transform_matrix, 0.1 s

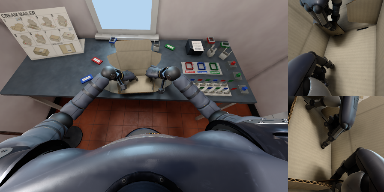R 515 -105 808, 38 -8 -92, 48 87 12, 0, tips 12 43 123, 17 53 124, 6 45 62, -10 42 56, -22 42 51. L 499 38 773, 1 -1 -100, -54 84 -1, 71, tips 15 13 122, 15 -101 125, 6 -43 74, -10 -40 66, -21 -39 60. Base. Camera 105 -7 1385, 43 -5 -90, -12 -99 0
right matrix: -0.789 0.480 0.384 0.515 0.489 0.868 -0.081 -0.105 -0.372 0.124 -0.920 0.808; gripper: 0.000; thumb: 0.012 0.043 0.123; index: 0.017 0.053 0.124; middle: 0.006 0.045 0.062; ring: -0.010 0.042 0.056; little: -0.022 0.042 0.051
left matrix: -0.841 -0.541 0.015 0.499 -0.541 0.841 -0.008 0.038 -0.008 -0.015 -1.000 0.773; gripper: 0.071; thumb: 0.015 0.013 0.122; index: 0.015 -0.101 0.125; middle: 0.006 -0.043 0.074; ring: -0.010 -0.040 0.066; little: -0.021 -0.039 0.060
base: 0.000 0.000 0.000

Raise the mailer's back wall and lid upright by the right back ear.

right matrix: -0.794 0.482 0.371 0.519 0.484 0.870 -0.095 -0.107 -0.368 0.104 -0.924 0.798; thumb: 0.023 0.069 0.110; index: 0.022 0.027 0.110; ring: -0.010 0.043 0.056; little: -0.021 0.041 0.051
left matrix: -0.833 -0.553 0.004 0.500 -0.553 0.833 -0.001 0.042 -0.003 -0.003 -1.000 0.757; gripper: 0.055; thumb: 0.019 0.007 0.123; index: 0.014 -0.091 0.127
